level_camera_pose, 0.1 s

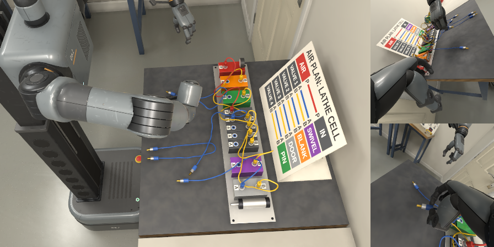R -41 1050 770, -2 100 2, 5 -2 100, 2, tips 17 31 108, 25 54 110, 6 45 63, -14 43 56. L -53 1015 1089, 0 100 1, -59 -1 80, 39, tips 17 -8 116, 27 -85 117, 6 -44 75, -13 -40 66. Base. Camera 1137, -4 84 54, 100 5 0
R490762442498600502505498600002t500500500i500500500m500500500r500500500 L487754522500600501441499580039t500500500i500500500m500500500r500500500 B500500500

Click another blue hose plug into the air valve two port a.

R495759438513599506506494600000t503514494i499486490m500501498r500501499 L487754522500600501441499580040t500501500r500500499
